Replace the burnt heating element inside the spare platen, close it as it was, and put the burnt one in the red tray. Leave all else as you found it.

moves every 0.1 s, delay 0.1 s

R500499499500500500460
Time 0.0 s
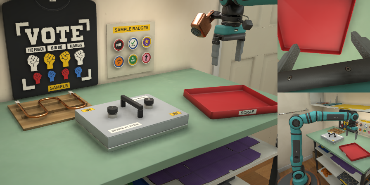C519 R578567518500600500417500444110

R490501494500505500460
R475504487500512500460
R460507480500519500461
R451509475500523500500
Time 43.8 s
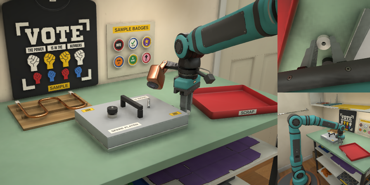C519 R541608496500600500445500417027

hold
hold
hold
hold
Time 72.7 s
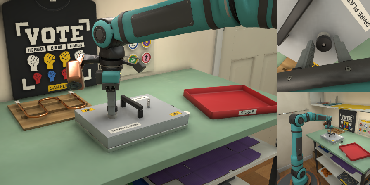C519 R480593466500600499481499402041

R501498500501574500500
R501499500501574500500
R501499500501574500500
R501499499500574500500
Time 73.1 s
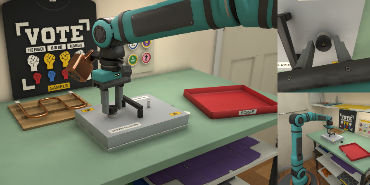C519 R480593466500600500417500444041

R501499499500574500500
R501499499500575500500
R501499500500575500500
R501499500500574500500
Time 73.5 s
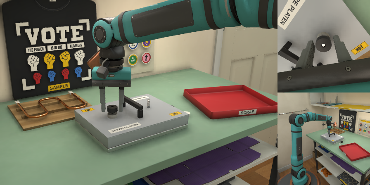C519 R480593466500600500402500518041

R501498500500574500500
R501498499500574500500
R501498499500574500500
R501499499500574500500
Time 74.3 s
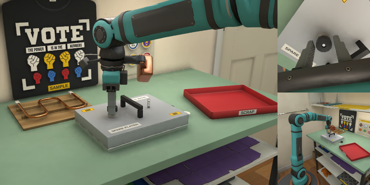C519 R480593466499600500509500600041

R501499500500501500460
R501499499500480500500
R501498499500458500500
R501498499500440500500
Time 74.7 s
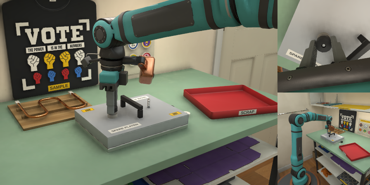C519 R480593466500600500507500600029

R501498500500431500500
R501498500500428500500
R501498500501427500500
R501498500501428500500
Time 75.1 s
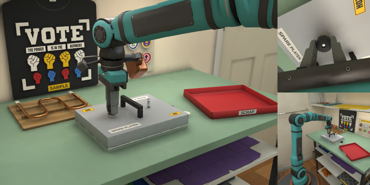C519 R480593466500600500441500581029

R500498500501428500500
R500498500500428500500
R500497500500427500500
R500497500501427500500
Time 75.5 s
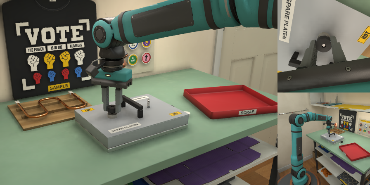C519 R480593466500600500402500517029

R500497500501427501500
R500497500500427501500
R500497500500427501500
R500497500500428501500
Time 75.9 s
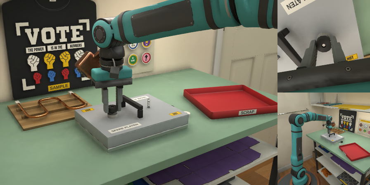C519 R480593466500600500417500444029

R500497500500428501500
R500497500500428501500
R500497500500427501500
R500497500500427501500
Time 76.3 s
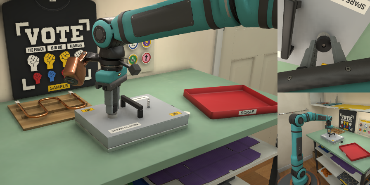C519 R480593466500600500479500402029

R500497500500427501500
R500496500500427501500
R500496499500427500500
R500496499500428500500
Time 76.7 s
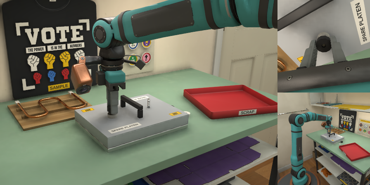C519 R480593466500600500553500415029

R500496499500428500500
R500496499500428500500
R500496499500431500500
R500496499500448500500
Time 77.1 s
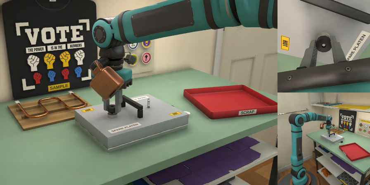C519 R480592466500600500597500475029

R500497500
hold
hold
hold
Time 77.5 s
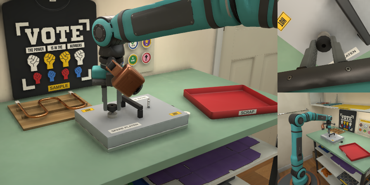C519 R480592466500600500599500511029

hold
hold
R501487499
R500478498500501500500
R494477489500508501500
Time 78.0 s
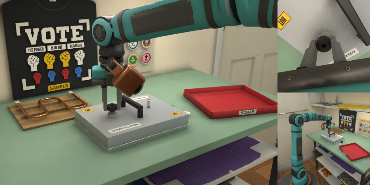C519 R480590466500600500599500511029

R488485479500515501500
R482495471500522500500
R480500468500525500500
R479503466499526500500
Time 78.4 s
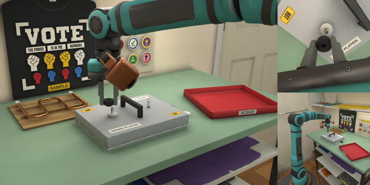C519 R476586460500600501600500496029

R480504466499526501500
R480507467499526501500
R481510468500526501500
R483517471500526500500
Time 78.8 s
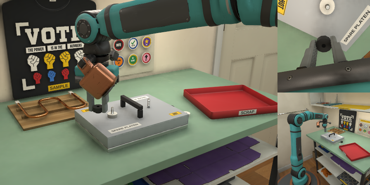C519 R470588450500600500595500469029

R485523474500525500500
R488531480500523500500
R491537485500520501500
R495540490
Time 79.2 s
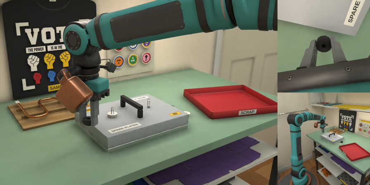C519 R465595443500600500584500445029

R498537494500507501500
R500527497
R501517499
R501508499
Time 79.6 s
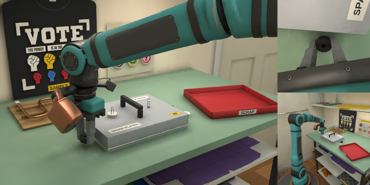C519 R463606441500600500578500438029

R501503499500500500517
hold
R501500500
hold
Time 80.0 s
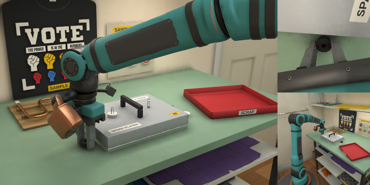C519 R463608441500600500578500438029

hold
hold
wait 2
R501481500
R502466502500501500500
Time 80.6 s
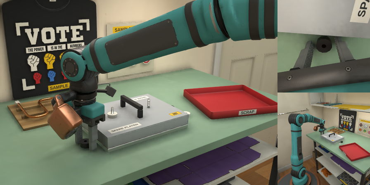C519 R463608441500600500578500438046

R506456508500506500500
R511458514500512500500
R515466521500518500500
R518473525500521500500
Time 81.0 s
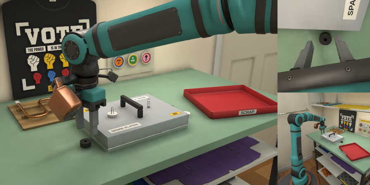C519 R466596444500600500572500431046

R520479528500523500500
R521483528500524500500
R521485529500524500500
R520485529500524500500
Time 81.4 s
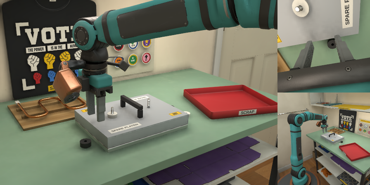C519 R471590452500600500553500415046

R520486530500524500500
R520487530500524500500
R520493528501522500500
R518498525501518500500
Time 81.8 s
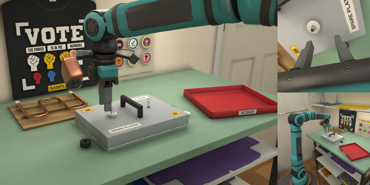C519 R477586462500600499530499405046

R513501517501512500500
R508501510
hold
hold
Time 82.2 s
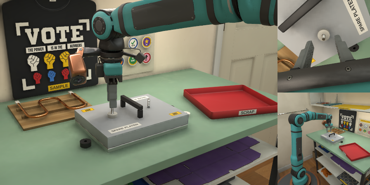C519 R480587466500600500520500402046

hold
hold
R500508499
R500516498
R500522498
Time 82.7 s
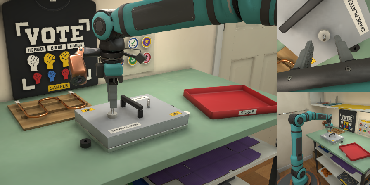C519 R480589466500600500520500402046

R501522499
R501518499
R501513500
R501508499
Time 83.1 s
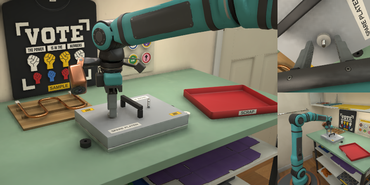C519 R480595466500600500520500402046

hold
hold
hold
R501499500500500500460
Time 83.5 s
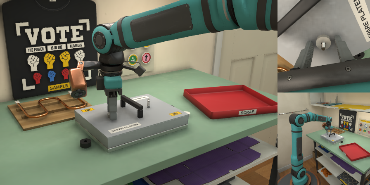C519 R480597466500600500520500402046

R501499500500500500460
R501499500500500500462
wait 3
R501490500
R501480500
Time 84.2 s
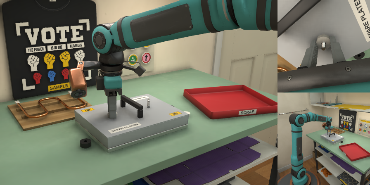C519 R480597466500600500520500402027

R501469499
R499465498500501501500
R486473492500507501500
R472485484500513500500
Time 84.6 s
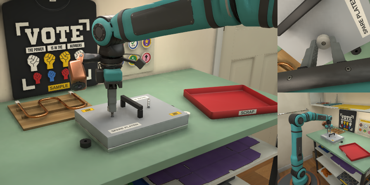C519 R480588466500600500520500402027

R459500478500520500500
R453510474500523500500
R452519474500524500500
R455526475500525501500
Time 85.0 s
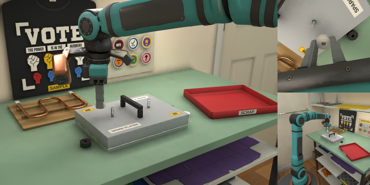C519 R468588460500600500500500400027

R461535478500525501500
R468541482499524501500
R478541487499517501500
R486536492
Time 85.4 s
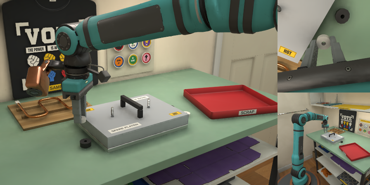C519 R456599453500600500474500403027

R494526496500504501500
R498516498
R500508499
R501503500500500500517
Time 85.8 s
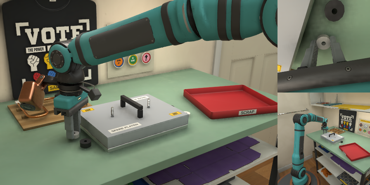C519 R453607452500600500469500405027

hold
hold
R501499500
hold
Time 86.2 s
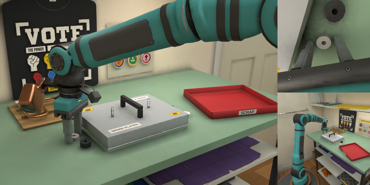C519 R453608452500600500469500405044

hold
R503482500
R505465502500501500500
R512449506500505500500
R520444510500510500492
R530449516500516500500
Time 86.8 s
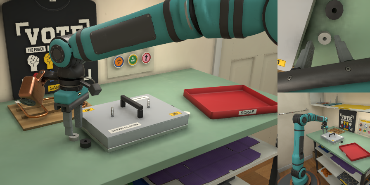C519 R454599453500600500467500406043

R540457522500520500500
R547470527500523500500
R552479529500524500500
R554486530500524500500
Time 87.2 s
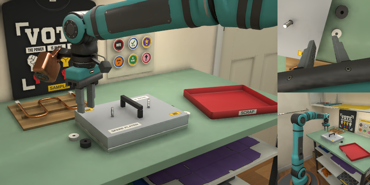C519 R466586459499600500448499415036

R556488531500524500500
R556489531501524499500
R555491531501523499500
R548497527501520499500
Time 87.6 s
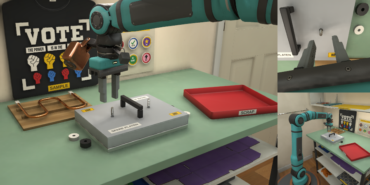C519 R482583469499600499428499431036

R539504522500515500500
R525506514500510500500
hold
hold
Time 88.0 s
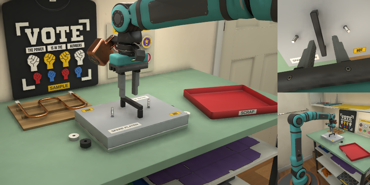C519 R493584476499600499418499443036

hold
hold
R501511499
R501523498
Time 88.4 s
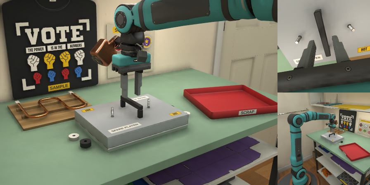C519 R494584476500600500417500444036

R501530498
R501530498
R501524499
R501518499
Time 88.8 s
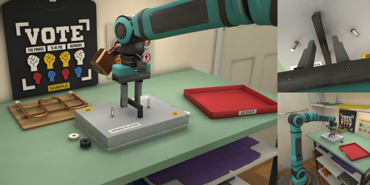C519 R494594475500600500417500444036

R501511499
hold
hold
hold
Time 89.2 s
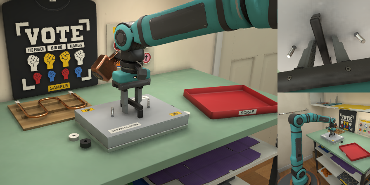C519 R494597475500600500417500444036

R500499500500500500464
hold
hold
hold
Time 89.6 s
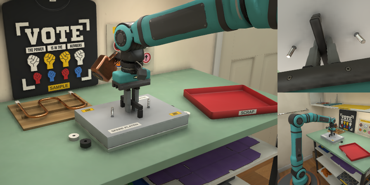C519 R494597475500600500417500444014

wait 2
R501489500
R501478500
R501465499
R502456501
R505453511
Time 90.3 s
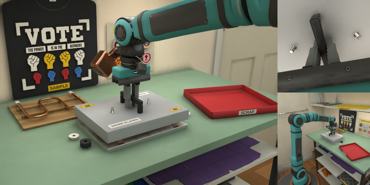C519 R494590475500600500417500444014

R509452525
R515461545
R520472560
R523485570
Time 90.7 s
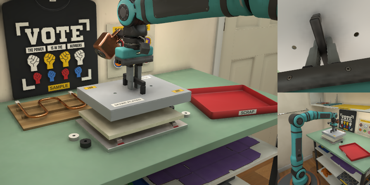C519 R497578486500600500417499444014

R525493574
R526497575
R526499575
R526501576
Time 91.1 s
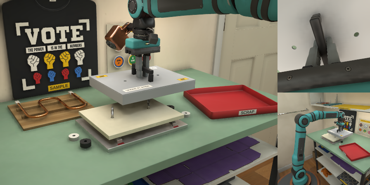C519 R505577509500600499417499444014

R526504576
R526507576
R525510575
R524513574
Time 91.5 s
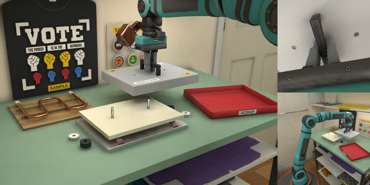C519 R512579532500600499417499444014

R524516573
R524521572
R524525571
R522529567
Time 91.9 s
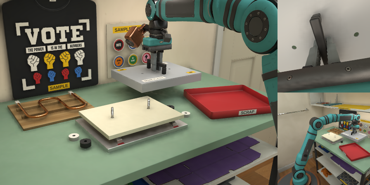C519 R519586554499600499417499444014

R520531561
R515530547
R511527531
R505520516
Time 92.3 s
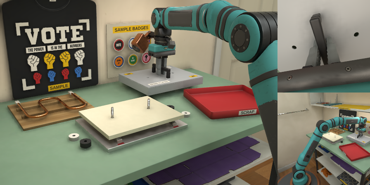C519 R525596571500600499417499444014

R502513506
hold
R500503499501500500522
hold
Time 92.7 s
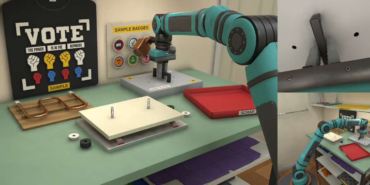C519 R525600573500600500417500444022

hold
hold
hold
hold
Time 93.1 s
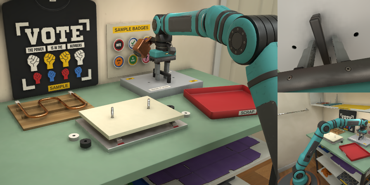C519 R525600573500600500417500444036

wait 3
R499499498
hold
hold
R499481499
R500465497
R505453490500501505500
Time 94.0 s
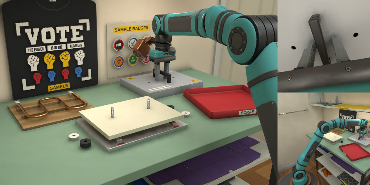C519 R525599573500600500417500444036

R511451480499501510500
R519460467497503516500
R524470455494504520520
R526481447492505523500
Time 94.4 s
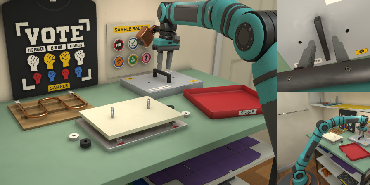C519 R529585567489599499417491445036

R526488443491505524500
R523492442491506525500
R521494442491506525500
R519496442492507525500
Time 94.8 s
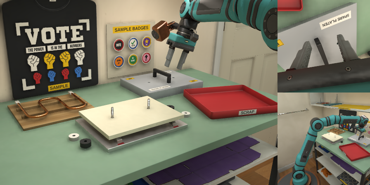C519 R536582551465593492419465452056

R518497443492508524500
R515498444493509524500
R514499445493509524500
R512500445494510524500
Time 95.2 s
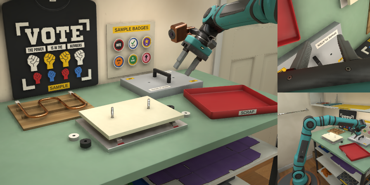C519 R542581533441580488428442462056

R511500446494511523500
R509500446494512523500
R507501447495512523500
R506502447495512523500
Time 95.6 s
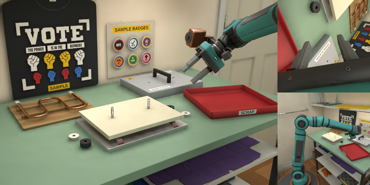C519 R545582517422562492441423474056

R504503448496513523500
R502504448496513522500
R500505449497514522500
R497507448497514522500
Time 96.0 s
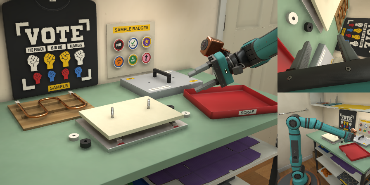C519 R546583502409541501459410485056

R494510448497515522500
R487516449495514521500
R481522453494513520500
R475527467493508516500
